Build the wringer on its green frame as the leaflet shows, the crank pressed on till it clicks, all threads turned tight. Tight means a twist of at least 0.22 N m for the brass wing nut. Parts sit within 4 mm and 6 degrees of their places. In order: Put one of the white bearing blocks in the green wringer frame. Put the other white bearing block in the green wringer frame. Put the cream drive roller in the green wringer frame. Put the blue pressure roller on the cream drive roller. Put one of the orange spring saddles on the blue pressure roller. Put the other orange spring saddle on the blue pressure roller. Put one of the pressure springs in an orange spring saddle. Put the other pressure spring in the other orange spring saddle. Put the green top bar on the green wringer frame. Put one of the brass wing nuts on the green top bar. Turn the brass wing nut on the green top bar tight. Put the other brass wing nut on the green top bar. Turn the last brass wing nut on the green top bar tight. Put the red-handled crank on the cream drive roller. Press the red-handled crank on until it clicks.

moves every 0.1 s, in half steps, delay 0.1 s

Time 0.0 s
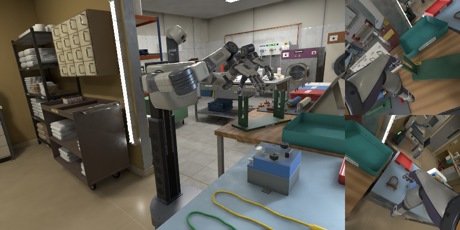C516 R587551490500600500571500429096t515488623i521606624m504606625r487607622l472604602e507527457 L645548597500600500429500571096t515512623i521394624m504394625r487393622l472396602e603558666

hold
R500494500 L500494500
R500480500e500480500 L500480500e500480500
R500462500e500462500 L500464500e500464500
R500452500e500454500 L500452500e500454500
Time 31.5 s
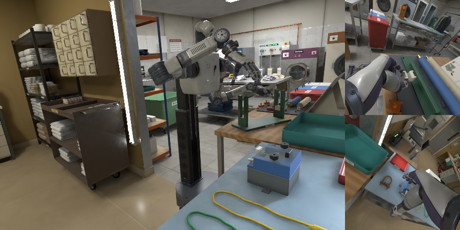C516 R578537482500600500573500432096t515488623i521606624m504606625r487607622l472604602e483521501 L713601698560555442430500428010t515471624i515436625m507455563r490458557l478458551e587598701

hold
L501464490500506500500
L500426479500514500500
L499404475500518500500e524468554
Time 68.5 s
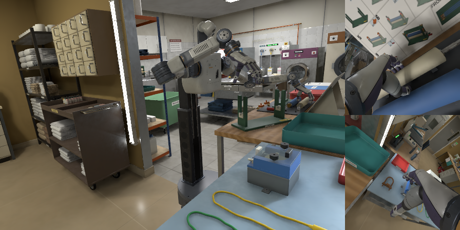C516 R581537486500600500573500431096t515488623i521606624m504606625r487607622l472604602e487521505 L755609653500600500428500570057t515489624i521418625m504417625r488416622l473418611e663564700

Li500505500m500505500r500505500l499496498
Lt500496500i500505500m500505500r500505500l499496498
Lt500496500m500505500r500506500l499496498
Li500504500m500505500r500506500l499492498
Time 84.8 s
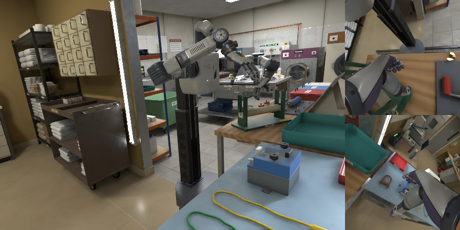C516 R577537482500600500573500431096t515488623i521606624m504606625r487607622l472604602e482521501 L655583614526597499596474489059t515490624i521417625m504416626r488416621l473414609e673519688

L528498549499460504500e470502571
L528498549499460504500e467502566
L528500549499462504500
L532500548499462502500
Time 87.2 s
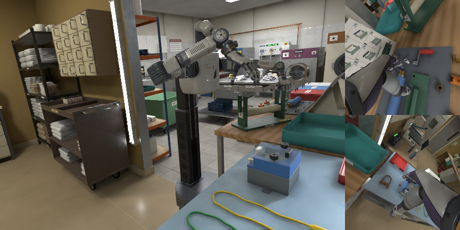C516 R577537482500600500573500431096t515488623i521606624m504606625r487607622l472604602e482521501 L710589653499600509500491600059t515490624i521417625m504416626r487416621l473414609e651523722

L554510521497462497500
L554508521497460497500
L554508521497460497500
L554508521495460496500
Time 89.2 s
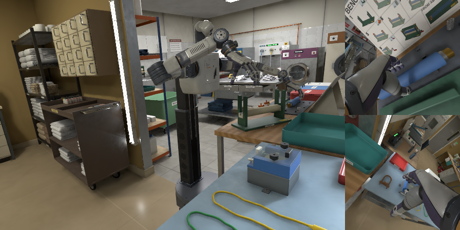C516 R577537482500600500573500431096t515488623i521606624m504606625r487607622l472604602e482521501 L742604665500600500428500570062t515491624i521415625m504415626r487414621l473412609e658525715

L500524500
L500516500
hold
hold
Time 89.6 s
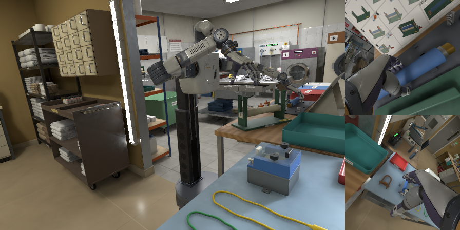C516 R577537482500600500573500431096t515488623i521606624m504606625r487607622l472604602e482521501 L742609665500600500428500570062t515491624i521415625m504415626r487414621l473412609e659526714

hold
hold
hold
L502500501
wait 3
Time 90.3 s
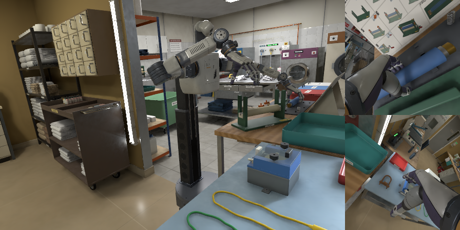C516 R577537482500600500573500431096t515488623i521606624m504606625r487607622l472604602e482521501 L742609665500600500428500570062t515491624i521415625m504415626r487414621l473412609e659526714

Lt500495500i500505500m500505500r500505500l500504500
hold
Lt500495500i500505500m500505500r500505500l500504500
Lt500496500i500505500m500505500r500505500l500504500
Lt500496500i500505500m500505500r500505500l500504500
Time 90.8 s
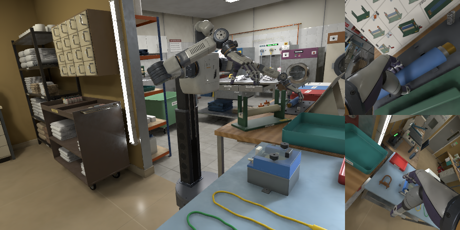C516 R577537482500600500573500431096t515488623i521606624m504606625r487607622l472604602e482521501 L742609665500600500428500570052t515487624i521420625m504420626r488419621l473417609e659526714

Lt500496500i500505500m500505500r500505500l500504500
Lt500496500i500505500m500505500r500505500l500504500
Lt500496500i500505500m500506500r500505500l500504500
Lt500500499i500501500m500501500r500506500l500506500
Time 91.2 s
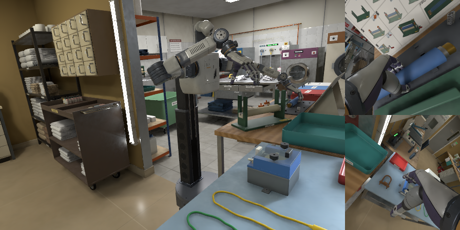C516 R577537482500600500573500431096t515488623i521606624m504606625r487607622l472604602e482521501 L742609665500600500428500570042t515483625i521425626m504425626r487425621l473422609e659526714

Lt501484497i500507498m500503498r500501500l500506500
Lt503468491i500515496m500507497r500503499
Lt504458485i499521494m500511496r500505499
L500492500
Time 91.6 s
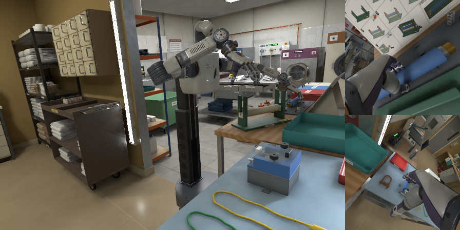C516 R577537482500600500573500431096t515488623i521606624m504606625r487607622l472604602e482521501 L742609665500600500429500570039t515480624i521427625m504426625r487426621l472428609e659526713

L500480500t504460485i499523494m500513496l500502500
L502462501r501506499
L502438499501500498500r501506499l500502500
L499434498t502460485i500524493l500503499
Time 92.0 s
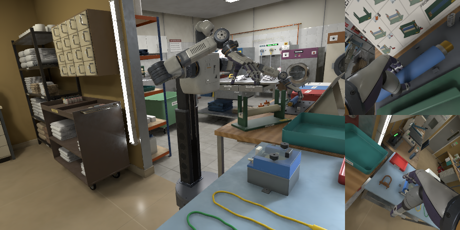C516 R577537482500600500573500431096t515488623i521606624m504606625r487607622l472604602e482521501 L742606665500600500429500570038t517480624i520426625m504427625r487427622l472430610e658526715

L496456499
L498482499
hold
hold
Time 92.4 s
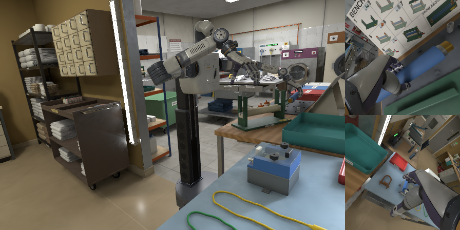C516 R577537482500600500573500431096t515488623i521606624m504606625r487607622l472604602e482521501 L742599665500600500429500570038t517480624i521427625m504427625r487427621l472431609e656525717

L471464476500504500500
L443434451500508500500t500459484r500506499l500500501
L427414434498510499500
L426416436500510500500
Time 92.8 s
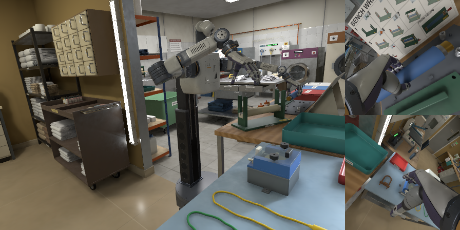C516 R577537482500600500573500431096t515488623i521606624m504606625r487607622l472604602e482521501 L736592659500600500431500573038t517480624i521427625m504427625r487427622l472431609e654524719

L430420437500510500500
L430420437500510500500
L430420439500510500500
L430420439500510500500
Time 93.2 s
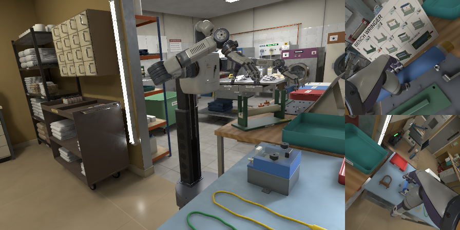C516 R577537482500600500573500431096t515488623i521606624m504606625r487607622l472604602e482521501 L722577646501600500436500577038t516480624i521427625m504427625r487427622l472431610e650522724

L428418437500510500500
L428420437499510502500
L430420437499510502500
L430422437500510500500
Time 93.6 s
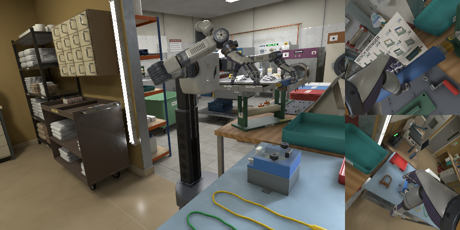C516 R577537482500600500573500431096t515488623i521606624m504606625r487607622l472604602e482521501 L708562634500600500442500581038t516480624i521427625m504427625r487427622l472431610e650522723

L428426437500510500500t500460485m501512497r501507498l501501499
L425432434500512500500
L423448431500510500500
L420466428500510500500e532486459
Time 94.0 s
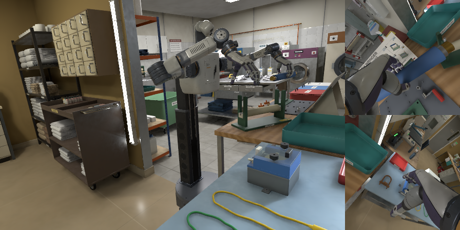C516 R577537482500600500573500431096t515488623i521606624m504606625r487607622l472604602e482521501 L693548621501600500448500585038t516480624i521427625m504427626r487427621l473431609e655521718

L415482425499510502500e531482457
L410490421499510502500
L410496421500510500500
L412496420500510500500
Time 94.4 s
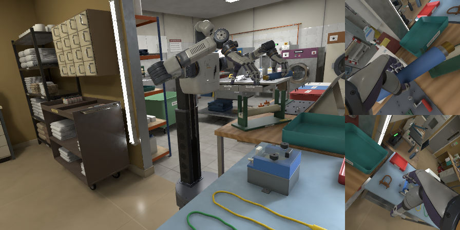C516 R577537482500600500573500431096t515488623i521606624m504606625r487607622l472604602e482521501 L676546605500600500454500589038t516480624i521427625m504427626r487427621l473431609e662518709

L410496421500510500500
L410494421500510500500
L412492422498510499500e533474403
L412494422498510501500e526472397
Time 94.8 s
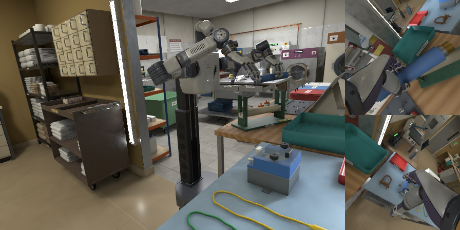C516 R577537482500600500573500431096t515488623i521606624m504606625r487607622l472604602e482521501 L659546589501600501460500592038t516480624i521427625m504427626r487427621l473431609e671514692

L411494424500510500500t499459484i499523493r501506498l499501500e521472387
L411496424500510500500e515474386
L418502428500510500500
L430518439500510500500
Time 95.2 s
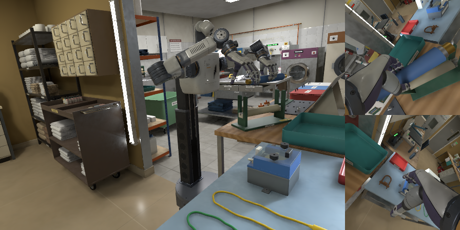C516 R577537482500600500573500431096t515488623i521606624m504606625r487607622l472604602e482521501 L641546573500600500467500594038t515480624i521427625m504427626r488427621l472430609e676509670

L454550463500510500500
L478574483498508499500
L496556499
L501520502
